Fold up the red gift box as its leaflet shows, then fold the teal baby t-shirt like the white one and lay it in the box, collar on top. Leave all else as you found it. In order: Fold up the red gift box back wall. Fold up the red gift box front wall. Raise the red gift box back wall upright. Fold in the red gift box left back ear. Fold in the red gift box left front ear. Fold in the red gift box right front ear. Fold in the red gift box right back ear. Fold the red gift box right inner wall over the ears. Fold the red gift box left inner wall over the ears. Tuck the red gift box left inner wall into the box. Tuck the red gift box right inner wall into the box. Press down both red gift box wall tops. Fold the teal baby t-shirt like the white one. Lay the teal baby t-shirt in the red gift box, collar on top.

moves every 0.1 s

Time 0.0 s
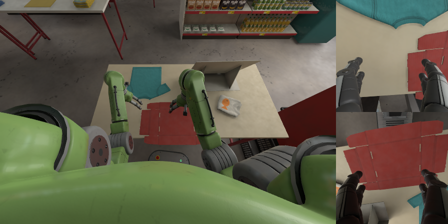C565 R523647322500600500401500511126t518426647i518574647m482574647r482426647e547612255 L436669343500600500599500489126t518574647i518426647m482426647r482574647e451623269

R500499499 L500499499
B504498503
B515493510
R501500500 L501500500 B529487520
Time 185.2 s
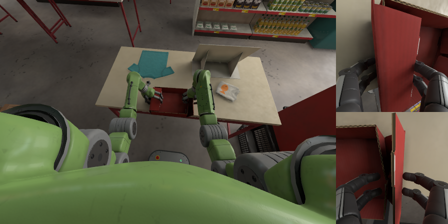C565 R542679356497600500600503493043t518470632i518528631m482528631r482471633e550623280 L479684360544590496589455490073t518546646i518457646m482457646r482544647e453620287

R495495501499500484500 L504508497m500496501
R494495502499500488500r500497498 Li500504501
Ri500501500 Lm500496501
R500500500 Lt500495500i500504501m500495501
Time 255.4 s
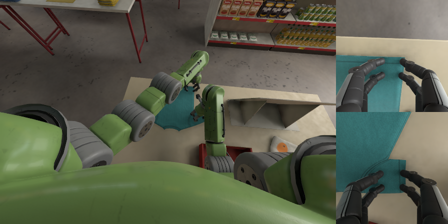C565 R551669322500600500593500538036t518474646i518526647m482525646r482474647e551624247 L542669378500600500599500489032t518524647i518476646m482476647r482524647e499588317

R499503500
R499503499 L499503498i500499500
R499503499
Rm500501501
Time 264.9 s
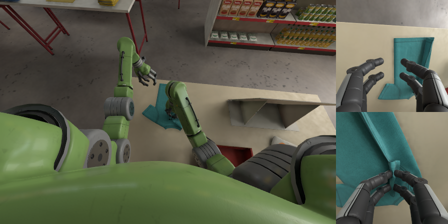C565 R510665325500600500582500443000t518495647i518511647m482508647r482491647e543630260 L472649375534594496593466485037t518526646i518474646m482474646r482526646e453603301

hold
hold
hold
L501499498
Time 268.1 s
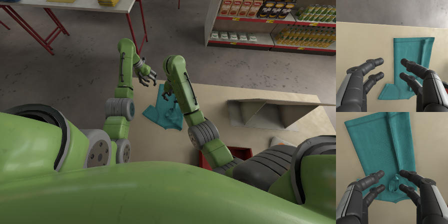C565 R509649345500600500596500472032t519476647i518524647m482524646r482475646e536613277 L473650375534594496593466485037t518526646i518474646m482474646r482526646e453604301

R539494508500492500500
R534496507500493500500
R520499503
hold
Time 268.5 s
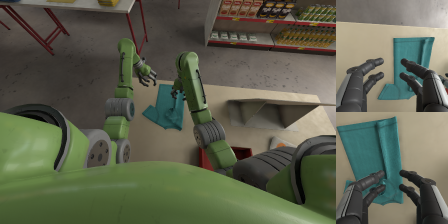C565 R520648347499600499598500479032t519476647i518524647m482524646r482475646e541611277 L473650375534594496593466485037t518526646i518474646m482474646r482526646e453604301

R500499499 L500499499
hold
R500499500 L498499495502504501500
R500500503 L491500485505515503500
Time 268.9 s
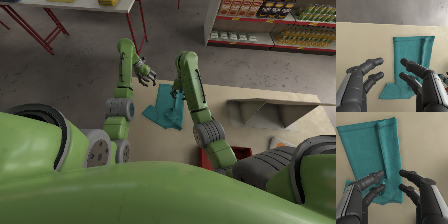C565 R520648347500600499598500479032t519476647i518524647m482524646r482475646e541610277 L472650374533594497592467481037t518526646i518474646m482474646r482526646e453604300

R501500506500499500500 L486500476508524504500
R501500508e499497508 L484500473509529505500
R500500508501499500500e499495508 L486501473509531505500
R500501509e499495508 L488501474509532505500
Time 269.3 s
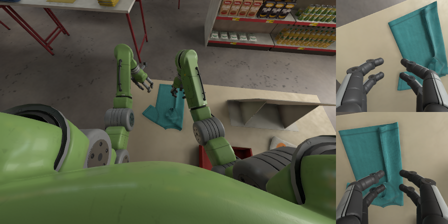C565 R520648351500600500598500481032t519476647i518524647m482524646r482475646e541609280 L466651364525597497578478442037t518526646i518474646m482474646r482526646e453609292

R500501510501499500500e498497510 L491501475508533505500e501505478
R500501511500499500500e498496510 L494501477508535505500e502499479
R499501511500499500500e498496511 L498502478507536505500e503500480
R498503511500499500500e498498512 L500503478507538505500e503507482
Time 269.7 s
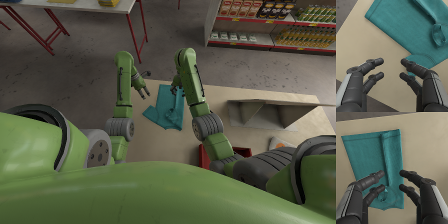C565 R520650356500600499598500482032t519476647i518524647m482524646r482475646e540608284 L463653354517599498542491410037t518526646i518474646m482474646r482526646e453611282

R496503513501498500500e496499513 L501503478507541505500e503507482
R492502515 L502502479506543505500e503505481
R487503517501498500500e496499509 L504502479505544505500e503504483
R483505519 L504503479504545505500
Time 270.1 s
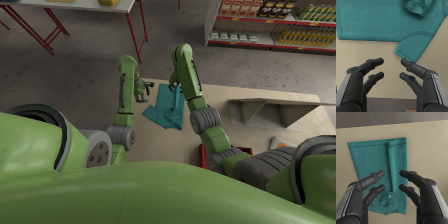C565 R516650363500600500599500484032t519476647i518524647m482524646r482475646e538606290 L464652346509600499483501402037t518526646i518474646m482474646r482526646e454612274

R481505520500498500500 L505503480503545505500
R479505521e493495513 L505504482503545505500e502504485
R478506520501498501500 L505505483502544504500
R477507520 L505504484501544503500
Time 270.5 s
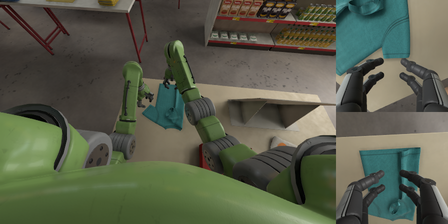C565 R507652372500600499599500487032t519476647i518524647m482524646r482475646e533602299 L465654339502600500428502431037t518526646i518474646m482474646r482526646e455615267

R477507518501498500500 L506504486501542503500e500500488
R478507517 L505504489500540502500
R480507515501499501500e492492510 L504505491500538501500e500499493
R483508512501499501500 L504506492500537500500
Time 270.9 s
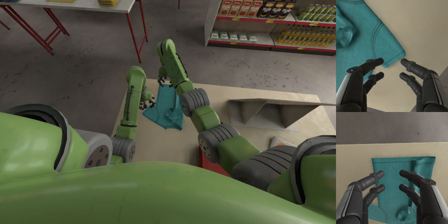C565 R498656378500600499599500488032t519476647i518524647m482524646r482475646e527597306 L467656335500600500402500480037t518526646i518474646m482474646r482526646e455616262

R486508509 L505506493500535500500
R488507507 L505507493500534500500e500501494
R490508505 L504508494500532500500
R492508503 L504509494500531500500
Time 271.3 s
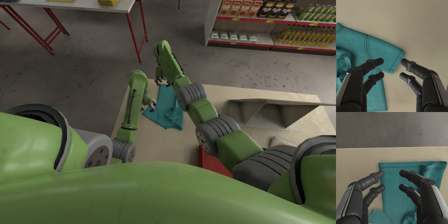C565 R493660382500600499599500489032t519476647i518524647m482524646r482475646e523594310 L469660333500600500404500527037t518526646i518474646m482474646r482526646e455617260

R494509502 L504509495500531500500
R495509502 L504509497500530500500
R496507501 L504508498500525500500
L503505498500514500500
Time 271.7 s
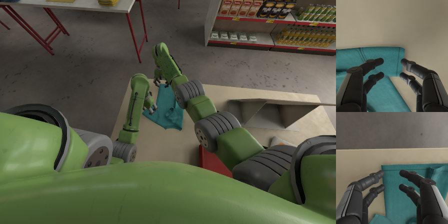C565 R491664383500600500599500489032t519476647i518524647m482524646r482475646e522592312 L470664332500600500421500561037t518526646i518474646m482474646r482526646e455622259

hold
hold
R501499498
R501501499 L500501499
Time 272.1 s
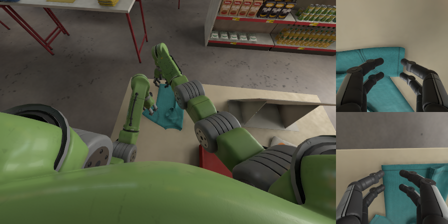C565 R491664383500600500599500489032t519476647i518524647m482524646r482475646e522593312 L470664332500600500422500562037t518526646i518474646m482474646r482526646e455622259

R501506499 L500505499
R502511499 L501507499
R502513499 L501506499
R502511499 L501504499
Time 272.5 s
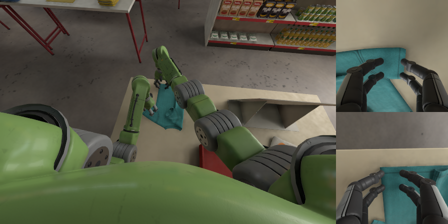C565 R491668383500600500599500489032t519476647i518524647m482524646r482475646e521593313 L470666332500600500422500562037t518526646i518474646m482474646r482526646e455623259

R502507499
L501500499
L501500499
hold
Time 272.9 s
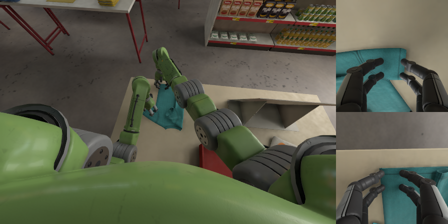C565 R491669383500600500599500489032t519476647i518524646m482524646r482475646e521592313 L470667332500600500422500562037t518526646i518474646m482474646r482526646e455624259

L500501500
R501501499i500500501m500501501
hold
R501501498
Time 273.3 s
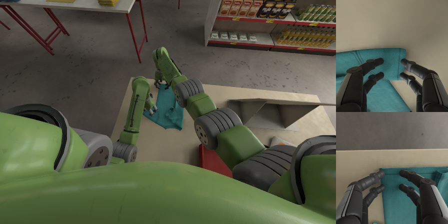C565 R491669383500600500599500489032t519476647i518524647m482524647r482475646e521592314 L470667332500600500421500562037t518526646i518474646m482474646r482526646e455624259

hold
hold
L502502499
L502504500
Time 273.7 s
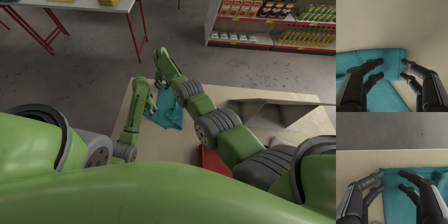C565 R491669383500600500599500489032t519476647i518524647m482524647r482475646e521592313 L470668332500600500422500562037t518526646i518474646m482474646r482526646e455624259

Ri500501500 L502506500
L502505500
L502503499t500498499i500503499m500504499r500496499
Lt500494499i500508498m500509498r500491498
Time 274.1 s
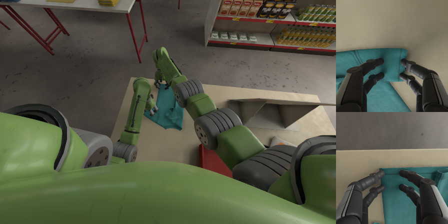C565 R491669383500600500599500489032t519476647i518524647m482524647r482475646e521592313 L471670332500600500422500562034t518525646i518475646m482476646r482525646e455625259

Rm500502500 Lt500492498i500512497m500512497r500488497
hold
Lt500497500i500504500m500504500r500496500
Rm500502501 Li500500501m500500501r500500501
Li500498502m500498502r500502502
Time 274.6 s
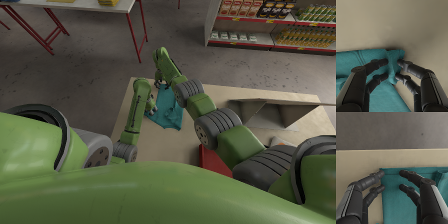C565 R491669383500600500599500489032t519476647i518524646m482524646r482476646e521592313 L471670332500600500422500562019t518518645i518483645m482484645r482516645e455625259

Lt500500501
Li500498501m500498501r500502501
Rt500503500i500499501m500499501r500501501 Li500501500m500501500r500499500
R502501498t500505500i500495500m500495500r500504500 L501501499t500494499i500508498m500508498r500492498
R504502498t500505500r500505500 L502502498t500488496i500517494m500517494r500483494
R504502498t500505500i500494500m500494500r500505500 L503502497t500485494i500521491m500521491r500479491
